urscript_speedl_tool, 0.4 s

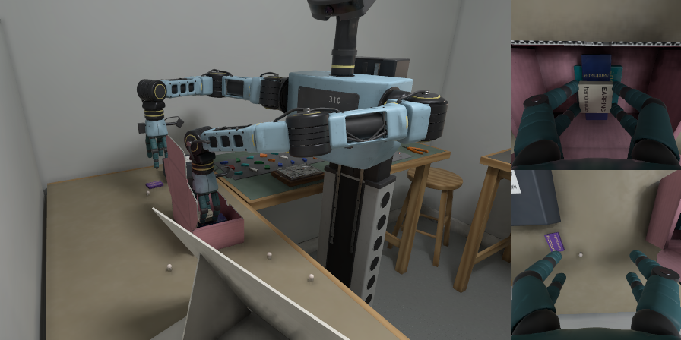R -316 371 1029, 0 100 0, 46 0 -89, 93, tips 19 -55 131, 19 54 131, -19 55 131, -19 -54 131. L -138 470 834, 1 100 0, 45 0 -89, 40, tips 18 27 130, 19 -29 130, -19 -29 130, -19 28 130. Base. Camera 521, 0 37 93, 100 -1 0

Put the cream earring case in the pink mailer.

speedl(in_tool([0.000, 0.000, 0.000, 0.00, 0.00, 0.00]), a=5) # right
rq_move(43) # right
set_thumb([0.000, 0.000, 0.000]) # right
set_index([0.000, 0.000, 0.000]) # right
set_middle([0.000, 0.000, 0.000]) # right
set_ring([0.000, 0.000, 0.000]) # right
speedl(in_tool([0.000, 0.001, 0.005, 0.00, 0.00, 0.00]), a=5) # left
rq_move(197) # left
set_thumb([0.000, 0.016, 0.008]) # left
set_index([0.000, -0.022, 0.014]) # left
set_middle([0.000, -0.022, 0.014]) # left
set_ring([0.000, 0.019, 0.017]) # left
set_base([0.000, 0.000, 0.000])
